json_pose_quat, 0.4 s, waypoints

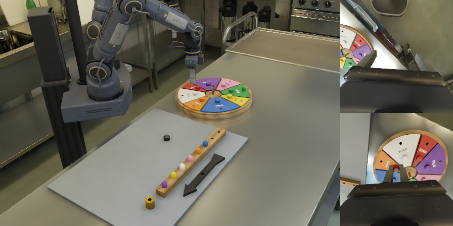R 442 -220 969, 0 0 -100, 37 93 0, 17. L 413 113 1078, 0 0 -100, 0 100 0, 110. Base. Camera 147 -1597 1666, 11 85 -52, 98 -17 -6
{"right": {"position": [0.442, -0.220, 0.969], "rotation": [0.001, 0.188, 0.982, -0.002], "gripper": 0.017}, "left": {"position": [0.413, 0.113, 1.078], "rotation": [0.001, 0.000, -1.000, -0.001], "gripper": 0.110}, "base": [0.000, 0.000, 0.000]}

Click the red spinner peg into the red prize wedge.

{"right": {"position": [0.443, -0.112, 0.953], "rotation": [0.000, 0.187, 0.982, 0.000], "gripper": 0.000}, "left": {"position": [0.413, 0.114, 1.078], "rotation": [0.000, 0.000, -1.000, -0.001]}, "base": [0.000, 0.000, 0.001]}
